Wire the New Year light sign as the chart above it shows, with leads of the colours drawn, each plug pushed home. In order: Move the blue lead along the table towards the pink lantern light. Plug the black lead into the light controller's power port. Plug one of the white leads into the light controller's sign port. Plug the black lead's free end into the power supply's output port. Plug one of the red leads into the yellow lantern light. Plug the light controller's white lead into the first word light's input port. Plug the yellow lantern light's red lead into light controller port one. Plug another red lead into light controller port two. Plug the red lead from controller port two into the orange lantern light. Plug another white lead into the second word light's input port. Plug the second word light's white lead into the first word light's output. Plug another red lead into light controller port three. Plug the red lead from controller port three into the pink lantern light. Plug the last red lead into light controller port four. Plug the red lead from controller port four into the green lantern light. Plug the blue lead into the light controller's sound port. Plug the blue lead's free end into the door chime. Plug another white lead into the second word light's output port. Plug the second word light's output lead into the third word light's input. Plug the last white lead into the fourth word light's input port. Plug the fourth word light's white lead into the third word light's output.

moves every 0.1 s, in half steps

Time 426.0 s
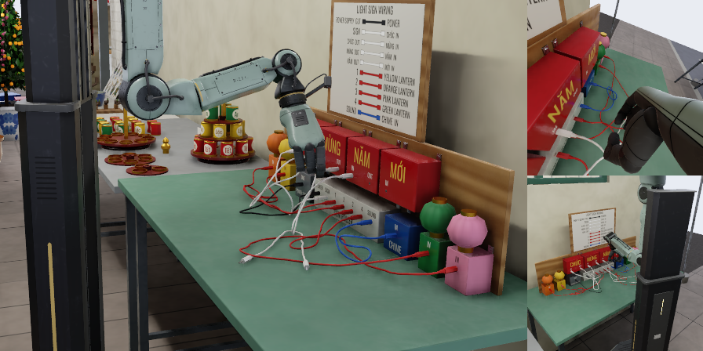C513 R531595665519594529511527404008t523537628i523576631m508552590r486549580e433548648

R470520434515560504500
R481524436510562503500
R489530437507564503500
R495532440503564504500
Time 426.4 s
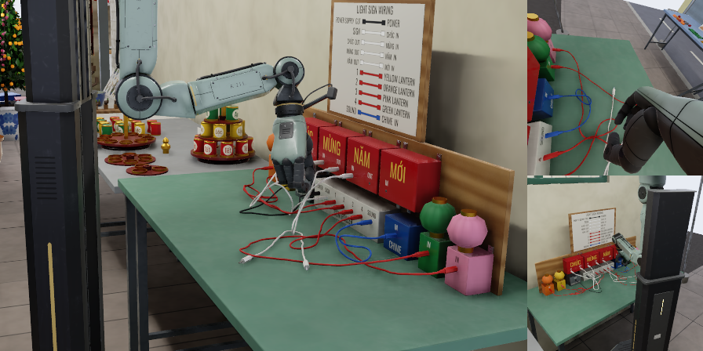C513 R526600651531592526466536413008t523537628i523576631m508552590r486549580e431548648

R499532439499564504500
R501532439493564507500
R501532439492562511500
R501536439490560516500
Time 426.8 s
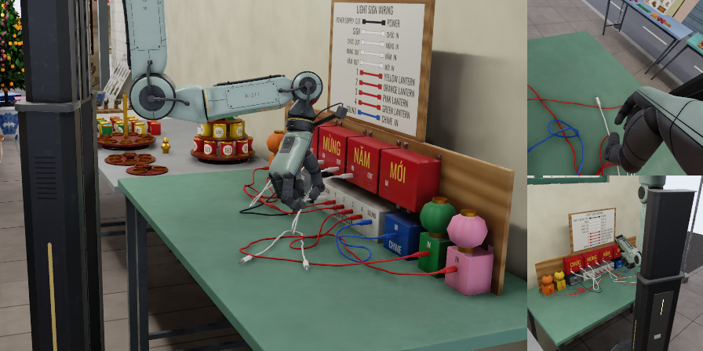C513 R526608636534594507428531438008t523537628i523576631m508552590r486549580e441548649

R499544437490560518500
R497550438493556519500
R496552442495548519500
R493544454496532513500
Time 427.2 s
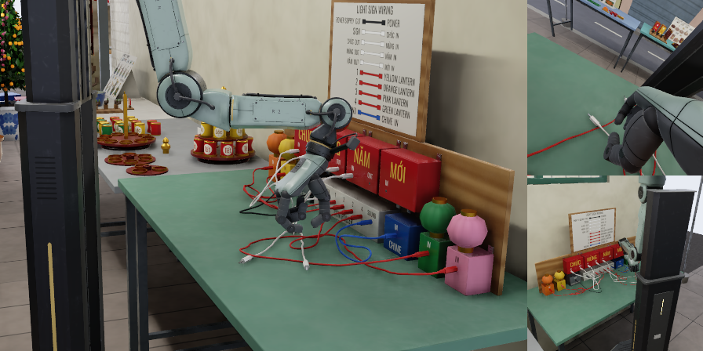C513 R525619622520597490405517473008t523537628i523576631m508552590r486549580e457546647

R493534469497516507500
R494518485498506502500
hold
hold
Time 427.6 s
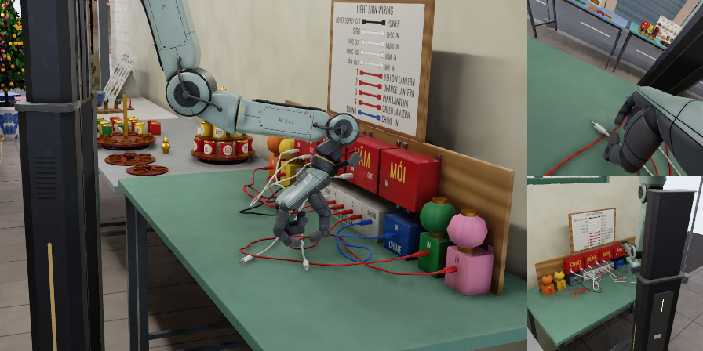C513 R524623618516598487403514480008t523537628i523576631m508552590r486549580e461546646

hold
hold
hold
hold
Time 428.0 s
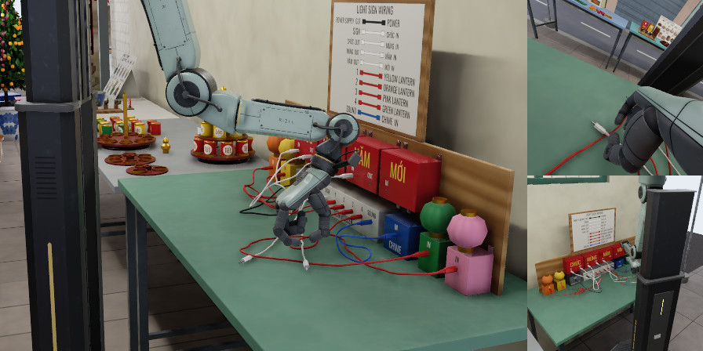C513 R524623618517598487403514480008t523537628i523576631m508552590r486549580e461546646

R501512490495500507500
R499526482488502512500
R501536480486502514500
R501538482486502514500
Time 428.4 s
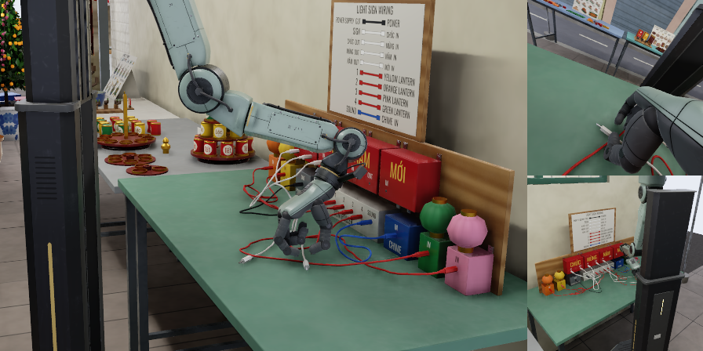C513 R524630614508597479402503480008t523537628i523576631m508552590r486549580e467544645

R498534488491500509500
R497526496
R498514498500500500500
hold
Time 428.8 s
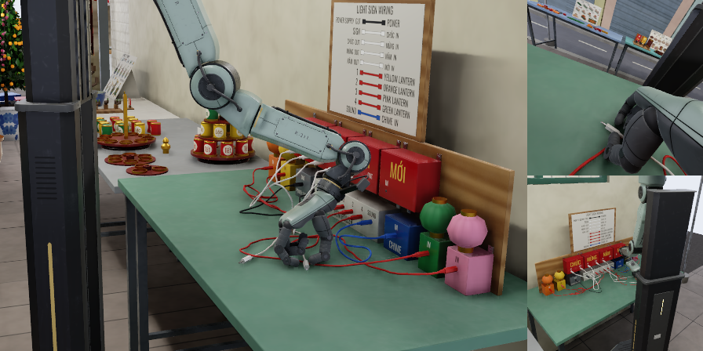C513 R523634612505597476402500480008t523537628i523576631m508552590r486549580e474541645

hold
Ri500498500
R498502502t500504501i501495500
Ri501495500
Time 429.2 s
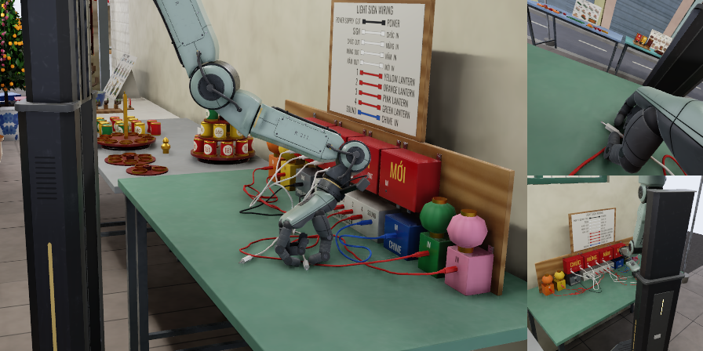C513 R524634613505597476402500480005t523538628i524573631m508552590r486549580e473541645

Ri501495500
Ri500495500
Rt499497500i500495500
Ri500495500
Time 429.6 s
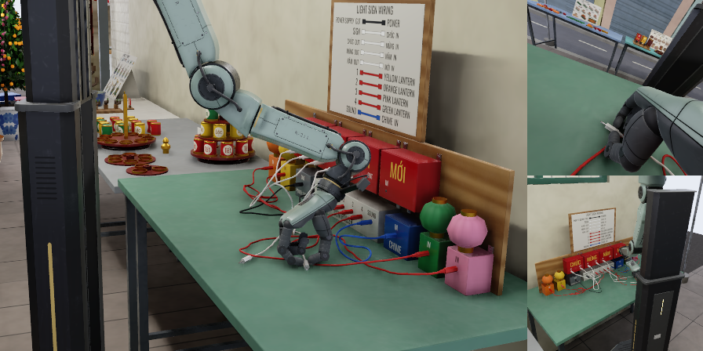C513 R524634613505597476402500480002t523539628i525567631m508552590r486549580e474541645

Ri501495500
Ri501495499
R500502500i500498499
Rt500503500i501497498m500500499r500500499
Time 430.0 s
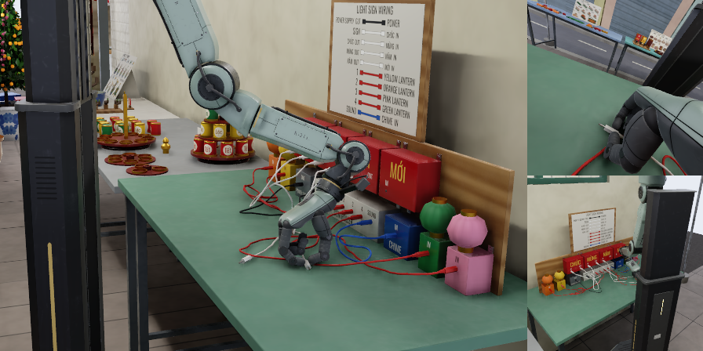C513 R523634613505597476402500480001t523538628i525563631m508552590r486549580e473542645

Rm500500498r500500498
Rm500500497r500500497
Rt500504499i500496498
R500500500t500505499i500495498m500500498r500500498
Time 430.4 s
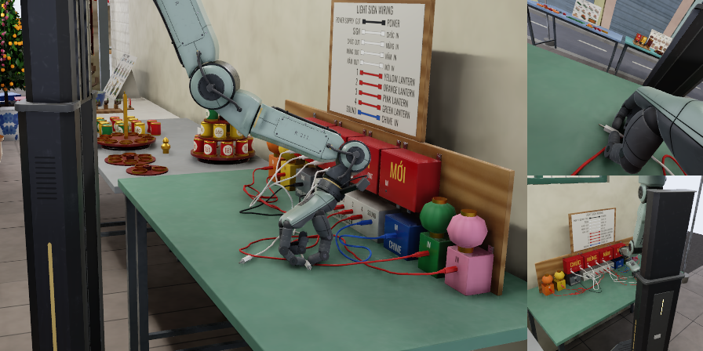C513 R523634613505597476402500480000t523539628i525563630m508552587r486549577e474541645

R500488502500492500500i501494498m500500498r500500498
R505472505500482498500t500506498i501493497
R509462507502474498500t500507497i501492496m500500498r500501498
R509458509502468498500t500509497i501492495m500500498
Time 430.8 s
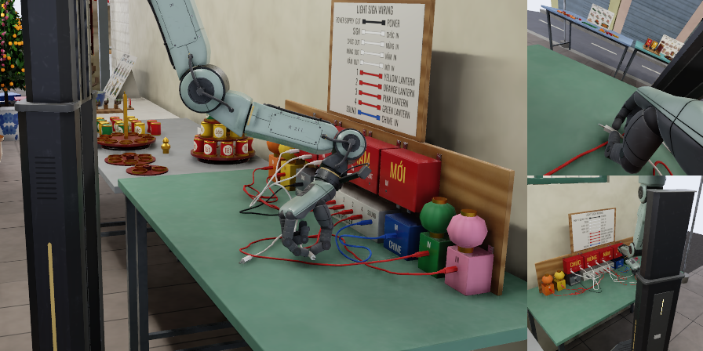C513 R525627614510597478406502466000t522539629i525562631m508552584r486549575e468544647

R512458510502464498500i502491495r500501498
R512462512501462496500t501510496i502491494m500500499
R514468512501462496500i502490494
R514470512502462498500t501510495i502489493m500500499
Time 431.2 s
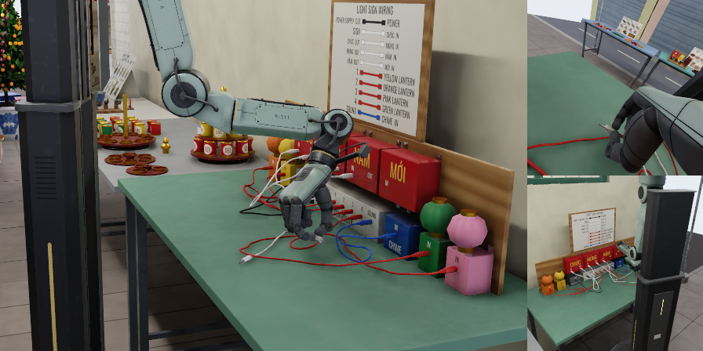C513 R528619617518597484420505441000t522540629i525562632m508552583r486550573e457546649

R514470512502462498500t501511495
R512472512502464498500t501512495i502488492m500501498r500500499
R514474512501464496500r500500498
R514476512503462495500t501513494i502487491m500501498
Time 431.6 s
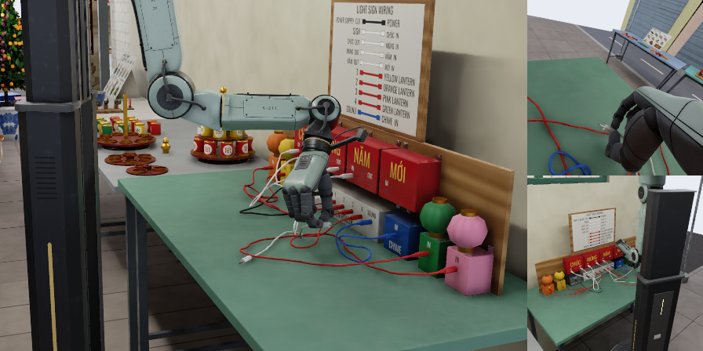C513 R532613620523597491440507421000t522540629i528562632m508553581r486550572e449548649

R516478512504462497500i501487491m500500498r500501498
R516478514502464498500t502514493m500500498r500501498
R516478516502464498500t502512494i501488491m500500497r500501497
R518480515504464497500t502511495i503489492m500501497
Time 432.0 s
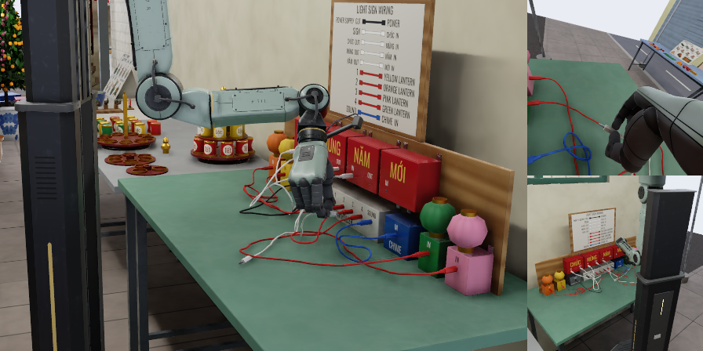C513 R535608623525597500465510407000t522540629i526562632m509553578r486551569e443548649

R520482515504462499500r500501498
R522484515504462499500t501512494i502488492
R525484517504464499500m500500499
R525486519504464499500t502512494
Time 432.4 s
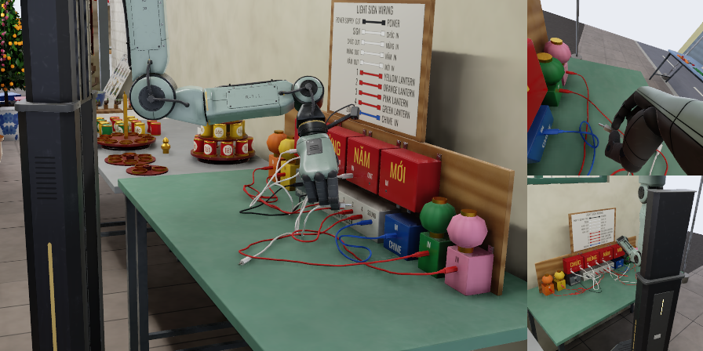C513 R540605627523597510492512401000t522540629i526562632m509554576r486552568e440548649

R527488520504462499500t502511495i502489492
R529490520504464499500t501512494i501488491
R531490522504464499500
R536492525504464499500t501511494i502489492
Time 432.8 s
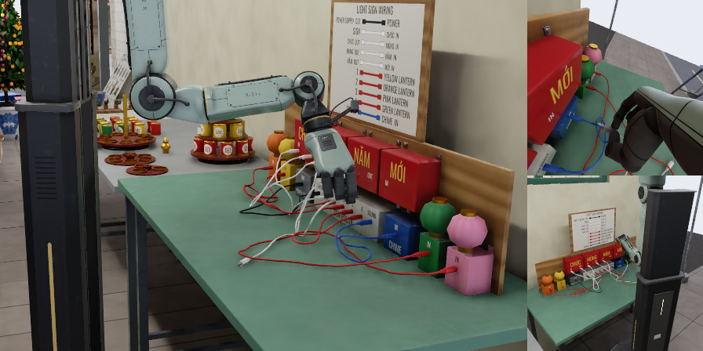C513 R547603633519596519520515403000t522540629i527562631m509554576r486552568e440548649

R543494528504466499500t502513494i502487491
R547494532504470499500t502515493i501485490
R547494532502482500500t503517491i502483488
R538496527502494500500t503520489i504482486
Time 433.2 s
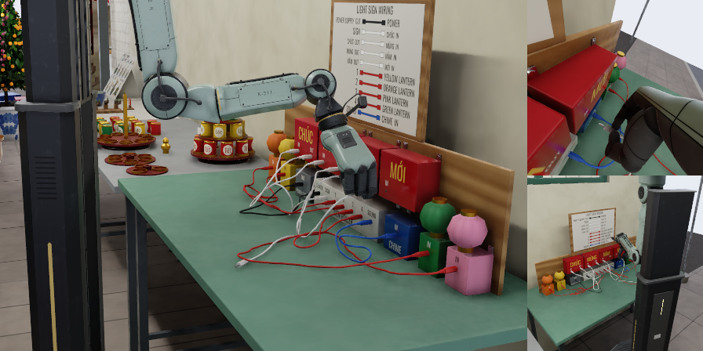C513 R557602639515596524537517409000t522540629i525562632m509554576r486552568e446548649

R522498515t503519490i504482487
Rt502517491i503484488
Rt502512494i503488492m500500499r500500499
Rt502511495i502489493
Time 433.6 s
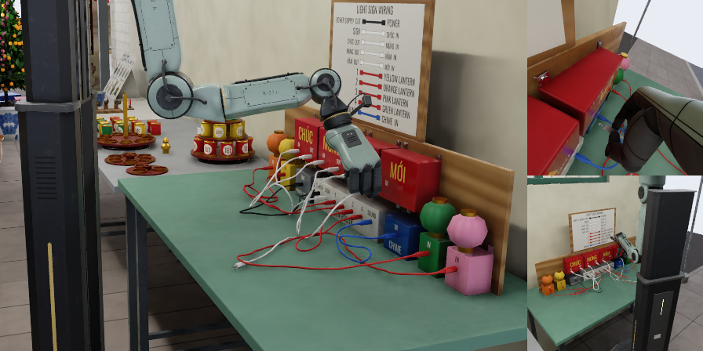C513 R558601641515596524537517409000t522540629i525562632m509554575r486552567e449548649

hold
R500500502
hold
hold
hold
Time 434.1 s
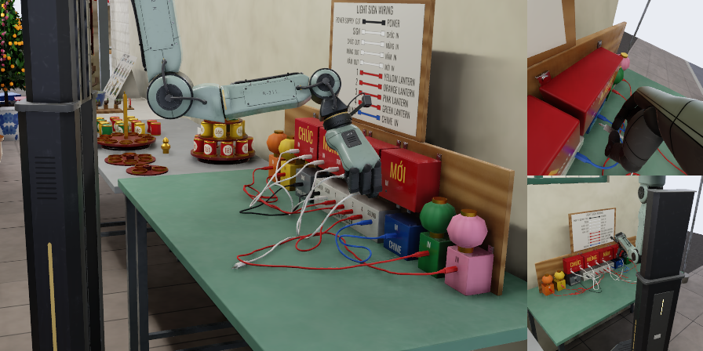C513 R559601641515596524537517409000t523540629i525562632m509554575r486552567e449548649

hold
R512502500
R523502503
R521502503
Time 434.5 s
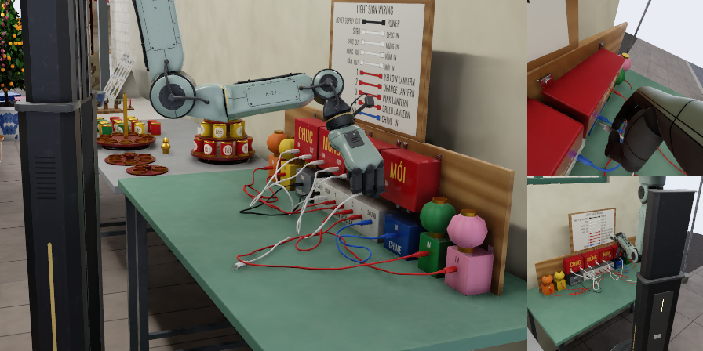C513 R561602641515596525537518409000t523540629i525562632m509554575r486552567e451547650

R515500504
R508500503
R505498503
hold
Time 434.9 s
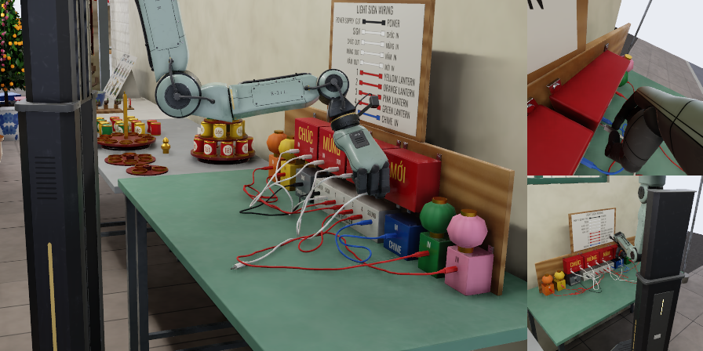C513 R563602642515596524537518409000t523540629i525562632m509554575r486552567e453547650

R502500500
hold
hold
hold
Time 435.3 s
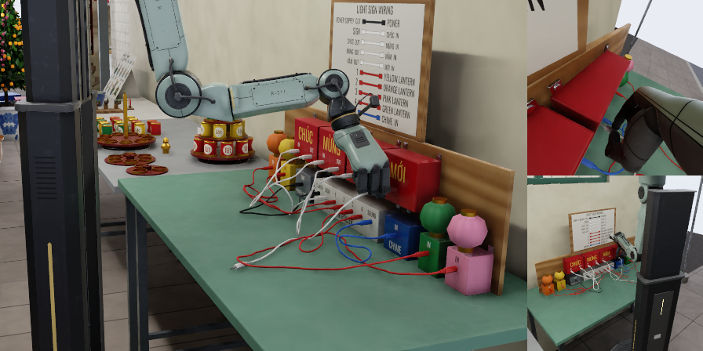C513 R563602642515596525537518409000t523540629i525562632m509554575r486552567e453547650

hold
R504500501
R506498501
R506498501t502512494i503488491m500500501r500500501
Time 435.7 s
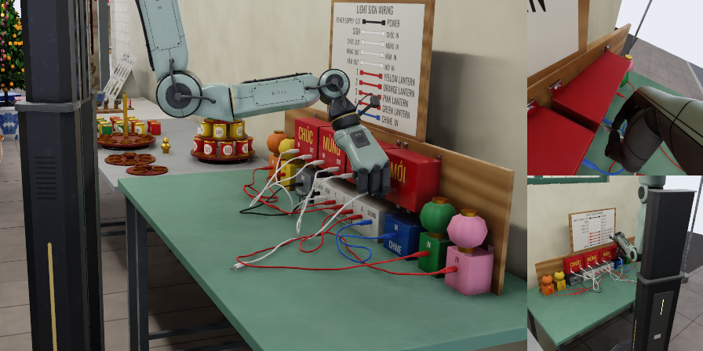C513 R563602642515596524537518409000t522540629i525562632m509554575r486552567e454547650

R508498503t502514493i503486490
R513498504t503516492i504484489
R513498504t503518490i504482487
R511498504t503520489i504481485
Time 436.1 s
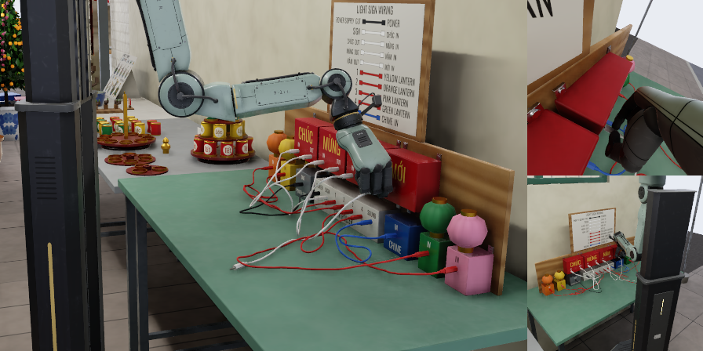C513 R565602642515596524537518409000t522540629i525562632m509554576r486552567e455547650

R513496506t504522488i505479484
R515496506
R517496506i505479483
R517498508
